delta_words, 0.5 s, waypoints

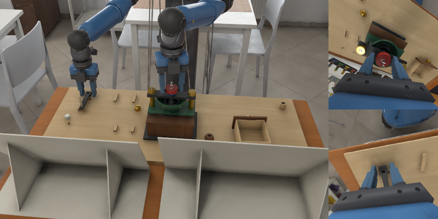R -297 757 1048, 0 100 0, 100 0 -9, 37. L 21 610 870, 0 100 0, 99 0 16, 49. Base. Camera 787, 0 63 78, 100 0 0

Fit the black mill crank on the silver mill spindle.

R right 1 up 2 tipaway 0 close 37 L up 1 near 1 tipaway 0 open 4 B500500500
